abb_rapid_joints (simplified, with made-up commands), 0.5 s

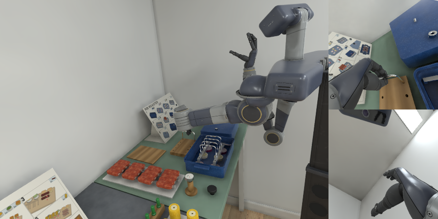R joints -35 19 25 133 -8 25 13, 334 -155 630, 66 13 74, -69 -27 67, 96, tips 15 -12 123, 21 106 124, 4 106 125, -13 107 122, -28 104 102. L joints 12 76 -95 49 96 -41 -23, 637 -6 79, 0 0 -100, -59 81 0, 0, tips 15 -41 125, 24 -54 126, 6 -53 125, -10 -40 66, -21 -39 60. Torso joints 685. Base. Camera -214 872 694, 73 -60 -33, -66 -74 -13
T_ROB_R: MoveAbsJ [-35.0,18.5,24.8,132.8,-8.2,25.2,12.5], v10, fine, tool0;
T_ROB_R: g_MoveTo 96.0;
T_ROB_R: Set_thumb [15.0,-12.1,123.1];
T_ROB_R: Set_index [21.1,105.7,124.2];
T_ROB_R: Set_middle [4.0,106.4,125.3];
T_ROB_R: Set_ring [-12.5,106.7,121.6];
T_ROB_R: Set_little [-28.1,104.4,102.2];
T_ROB_L: MoveAbsJ [12.2,75.8,-95.2,48.9,96.4,-41.5,-23.0], v10, fine, tool0;
T_ROB_L: g_MoveTo 0.0;
T_ROB_L: Set_thumb [15.2,-41.3,124.8];
T_ROB_L: Set_index [23.6,-53.8,125.5];
T_ROB_L: Set_middle [6.0,-53.0,125.5];
T_ROB_L: Set_ring [-10.1,-40.3,66.2];
T_ROB_L: Set_little [-21.4,-38.8,59.5];
Set_torso [684.7];
Set_base [0.0,0.0,0.0];

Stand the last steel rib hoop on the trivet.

T_ROB_R: Set_thumb [14.9,-12.0,123.1];
T_ROB_R: Set_index [21.1,105.6,124.3];
T_ROB_R: Set_ring [-12.6,106.7,121.6];
T_ROB_L: MoveAbsJ [14.1,76.4,-95.2,51.2,95.9,-42.1,-22.4], v30, fine, tool0;
T_ROB_L: Set_thumb [15.2,-47.7,122.6];
T_ROB_L: Set_index [23.5,-51.0,124.3];
T_ROB_L: Set_middle [6.1,-50.3,124.3];
T_ROB_L: Set_ring [-10.1,-40.4,62.1];
T_ROB_L: Set_little [-20.5,-39.7,55.9];
Set_base [-0.1,0.1,0.0];
